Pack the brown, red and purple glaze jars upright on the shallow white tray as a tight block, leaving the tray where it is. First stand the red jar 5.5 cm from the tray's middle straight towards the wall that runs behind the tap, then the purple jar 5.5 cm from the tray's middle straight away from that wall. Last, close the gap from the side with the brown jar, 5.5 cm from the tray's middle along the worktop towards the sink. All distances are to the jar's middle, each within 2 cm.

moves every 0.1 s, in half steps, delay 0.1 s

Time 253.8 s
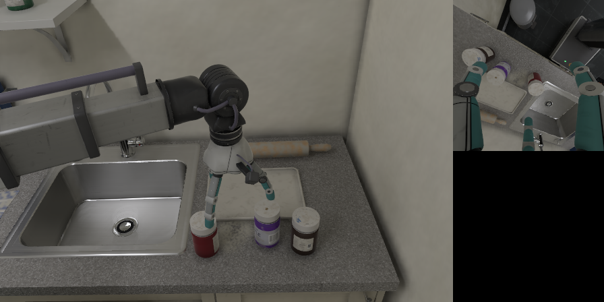C537 R492634389500600499400500502142t500418647i571541647m429541647e470572380

hold
R493500505496502495500t500504500i497498500m503498500
R482498513488506492500t500507500i494497500m506497500
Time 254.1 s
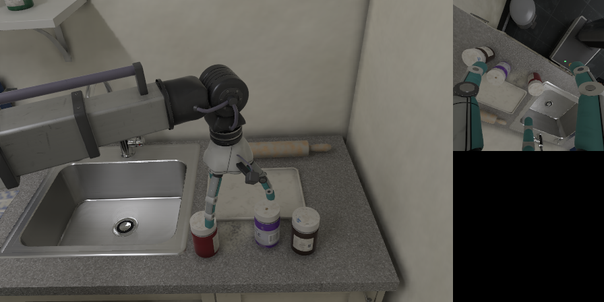C537 R492634389500600499400500503142t500418647i571541647m429541647e470572380

R466496523481510484500t500510500i492495500m508495500
R453490530477512475500t500510500i491495500m509495500
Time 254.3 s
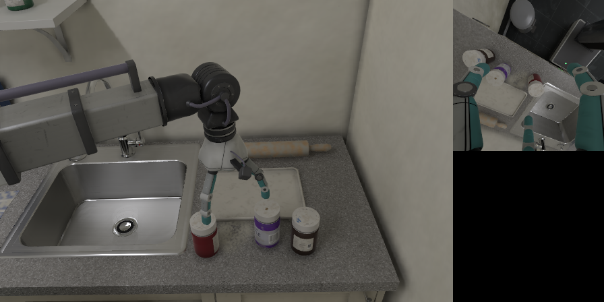C537 R490634391504600494400504505136t500424647i566538647m434538647e467572382

R443482536475514462500t500508500i491495500m509495500
R436470541475514453500t500506500i497498500m503498500
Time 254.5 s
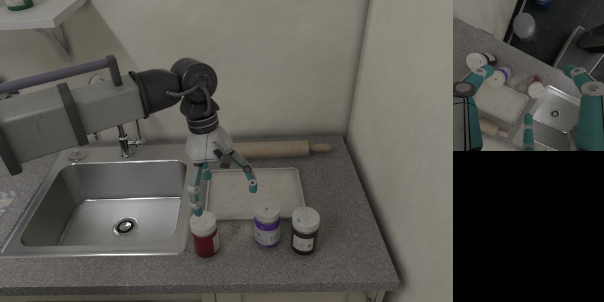C537 R485632394515598484402516509122t500431647i560535647m440535647e457572389

R433458547478512446500t500504500i497498500m503498500
R434444549485510441500t500497500i496498500m504498500
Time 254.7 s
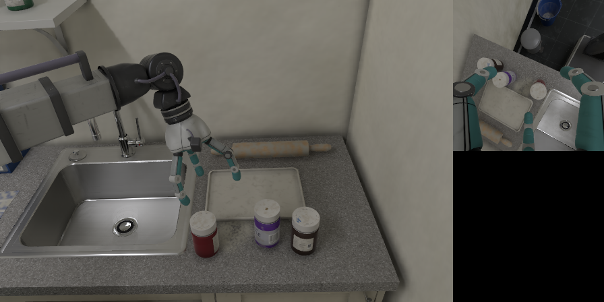C537 R478628399532591474407536512116t500435647i558533647m443533647e443572397

R438438547495506439500t500506501i483491500m517491500
R441434544502502443500t500499500i499500500m501500500
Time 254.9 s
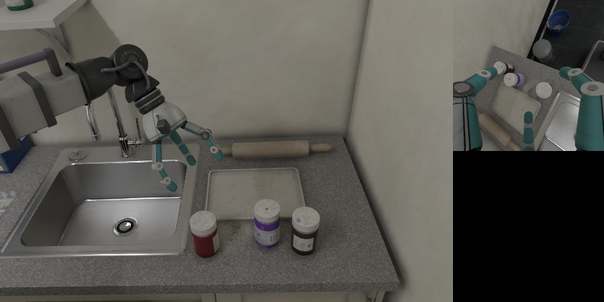C537 R471622404551580469419557513112t500434647i554532647m446531647e426572404

R449440539505498451500t500501500i502501500m498501500
R456448533507496461500t500500499i507504499m493504499
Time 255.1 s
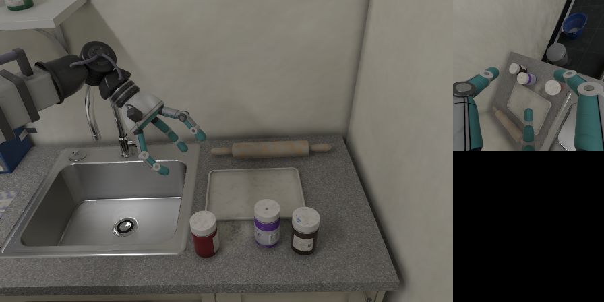C537 R467616407564571470429569513100t500437648i548528647m452528647e412572406

R468460524506496471500t500501499
R478472516506496480500
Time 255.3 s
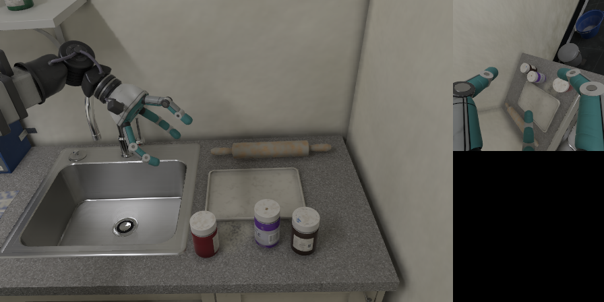C537 R462610411574561473440579514108t500436647i553531647m447531647e402572407

R488484510504498488500
hold
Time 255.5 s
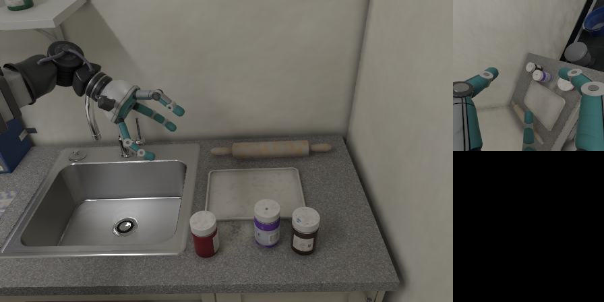C537 R459606413580555476447583516111t500436647i555532646m445532646e398572407

hold
hold
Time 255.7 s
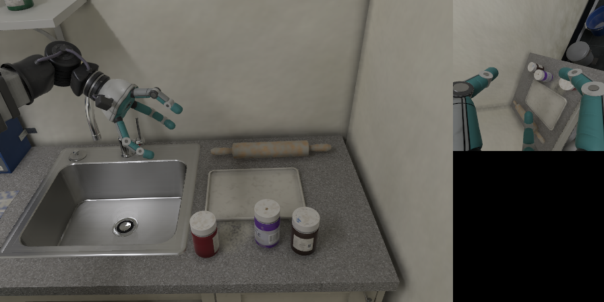C537 R459606414580554476448584516111t500436646i555532646m445532646e396572407

hold
hold
R500506500
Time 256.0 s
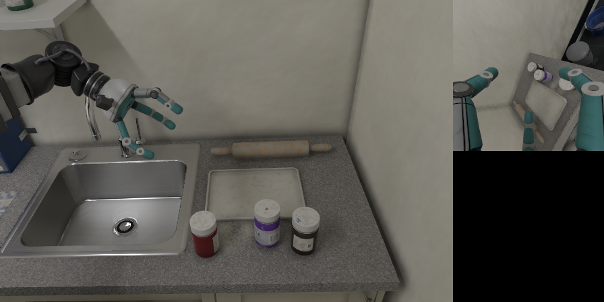C537 R459606413580554476448584516111t500436646i555532646m445532646e397572407

R500514500e500514500
R500522500e500522500
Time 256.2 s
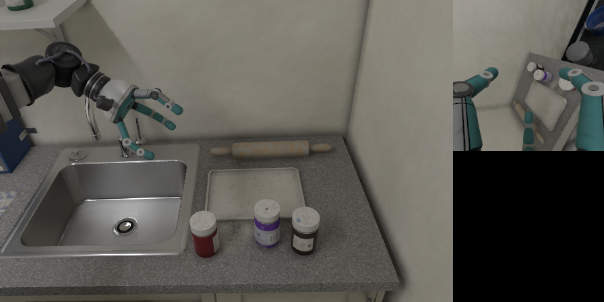C537 R459607413580554476448584516111t500436646i555532646m445532646e397573407

R500530500e500530500
R500540500e501538498
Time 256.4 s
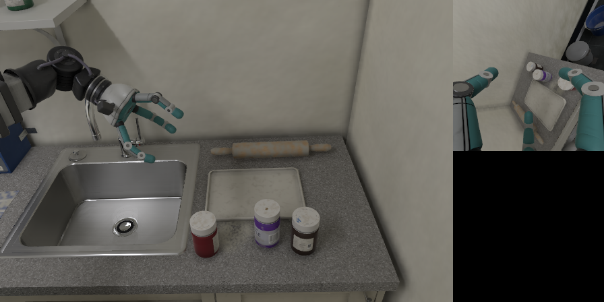C537 R459609413580554476448584516111t500436646i555532646m445532646e397575407

R500548500e501544498
R500554500e503544499
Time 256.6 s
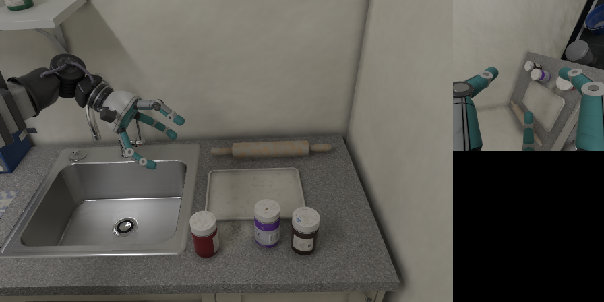C537 R459614413580555476448584516111t500436646i555532646m445532646e397579407

R500558500e504544497
R500552500e503544499
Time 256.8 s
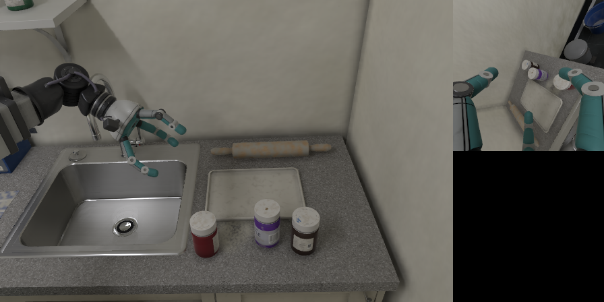C537 R459620413580556476447583516111t500436646i555532646m445532646e397584407

R500550500e501544498
R500550500e500544500
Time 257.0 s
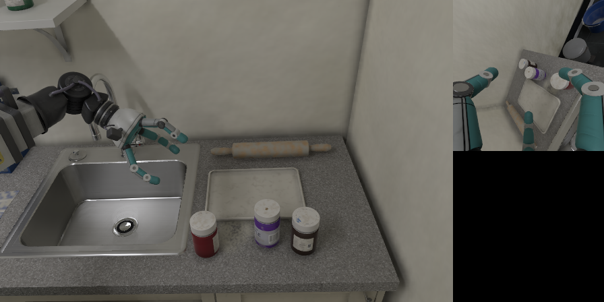C537 R459625413579556476447583516111t500436646i555532646m445532646e397589407

R500552500e501544498
R500552500e501544498
